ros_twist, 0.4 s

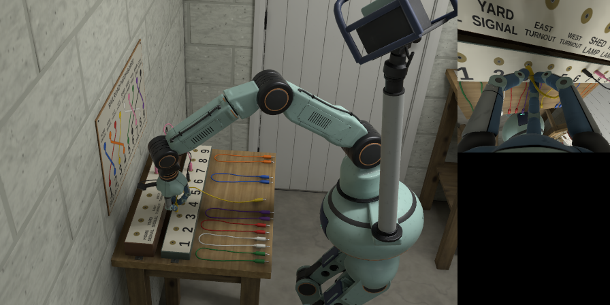R 544 130 90, -7 -28 -96, -25 -92 29, 6, tips 0 -17 149, 7 5 146, -6 4 145. Base. Camera 269 1469 1239, 7 -82 -57, -100 -9 2

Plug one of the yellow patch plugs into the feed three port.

twist: {linear: {x: -0.003, y: -0.002, z: -0.005}, angular: {x: 0.00, y: 0.00, z: 0.00}}
gripper: {position: 0.000}
thumb: {thumb_x: 0.000, thumb_y: 0.000, thumb_z: 0.000}
index: {index_x: 0.000, index_y: 0.000, index_z: 0.000}
middle: {middle_x: 0.000, middle_y: 0.000, middle_z: 0.000}
cmd_vel: {linear: {x: 0.000, y: 0.000}, angular: {z: 0.000}}
